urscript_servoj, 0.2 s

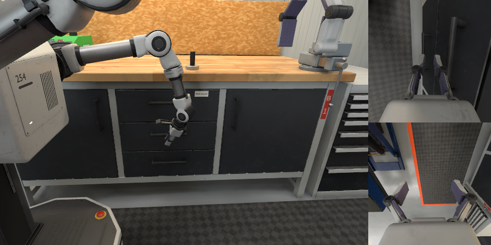R joints 125 0 17 0 -108 0, 685 -248 600, 0 0 -100, 0 100 0, 96. L joints 106 9 90 -43 -45 35, 475 396 98, -37 40 -84, 1 90 43, 20. Torso joints 385. Camera 476 -590 627, 7 91 -40, 100 -7 2
servoj([2.1889, 0.0004, 0.3023, -0.0016, -1.8865, 0.0004]) # right
rq_move(0) # right
servoj([1.8478, 0.1486, 1.5647, -0.7491, -0.7872, 0.6131]) # left
rq_move(201) # left
set_torso([0.385])

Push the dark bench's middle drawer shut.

servoj([2.1895, 0.0006, 0.3034, -0.0013, -1.8857, 0.0003]) # right
servoj([1.9062, 0.0400, 1.6166, -0.6338, -0.7975, 0.6046]) # left
rq_move(124) # left
